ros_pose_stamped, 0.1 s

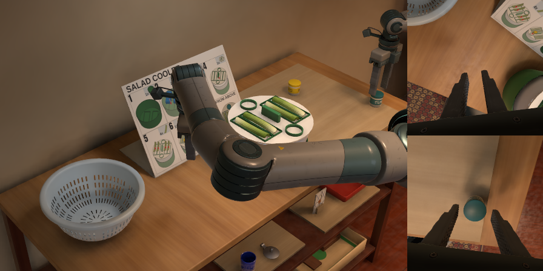R 404 -475 83, 0 0 -100, -18 -98 0, 63. L 594 374 216, 10 -18 -98, 50 -84 20, 26. Base. Camera -174 1349 1172, 48 -65 -59, -79 -61 2
right_pose: {position: {x: 0.4038, y: -0.4754, z: 0.0826}, orientation: {x: -0.996, y: 0.088, z: 0.002, w: 0.000}}
right_gripper: {position: 0.0629}
left_pose: {position: {x: 0.5940, y: 0.3743, z: 0.2161}, orientation: {x: 0.959, y: 0.263, z: 0.024, w: 0.100}}
left_gripper: {position: 0.0255}
base: {forward: 0.0000, left: 0.0000, turn_left: 0.000}

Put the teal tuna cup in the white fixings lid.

right_pose: {position: {x: 0.4039, y: -0.4757, z: 0.0548}, orientation: {x: -0.996, y: 0.088, z: 0.000, w: 0.001}}
left_pose: {position: {x: 0.5939, y: 0.3743, z: 0.2162}, orientation: {x: 0.959, y: 0.263, z: 0.023, w: 0.101}}
